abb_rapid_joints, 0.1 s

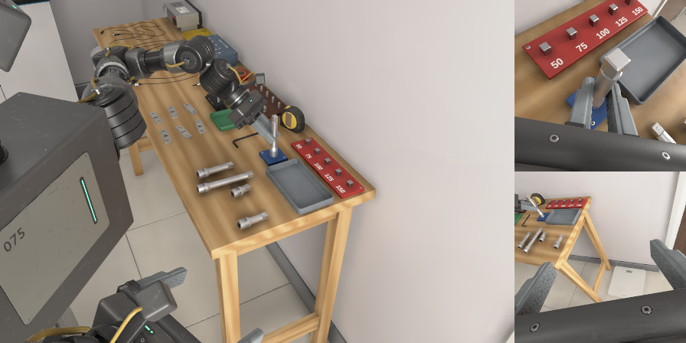R joints 92 45 -48 139 -61 3 -51, 420 -73 1091, 30 84 -46, 93 -36 -6, 110. L joints 108 130 -94 130 -57 3 -96, 300 581 871, 75 -9 -66, -11 -99 0, 16. Torso joints 589. Camera 558 -324 1525, -24 73 -64, 95 32 0
T_ROB_R: MoveAbsJ [91.8,45.4,-48.1,139.1,-61.2,3.1,-51.1], vmax, fine, tool0;
T_ROB_R: g_MoveTo 110.0;
T_ROB_L: MoveAbsJ [108.3,130.0,-94.4,129.7,-56.5,2.7,-96.0], vmax, fine, tool0;
T_ROB_L: g_MoveTo 16.3;
Set_torso [588.6];

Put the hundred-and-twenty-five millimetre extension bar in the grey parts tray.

T_ROB_L: MoveAbsJ [108.1,129.9,-94.1,129.7,-56.6,2.8,-95.8], vmax, fine, tool0;
T_ROB_L: g_MoveTo 0.1;
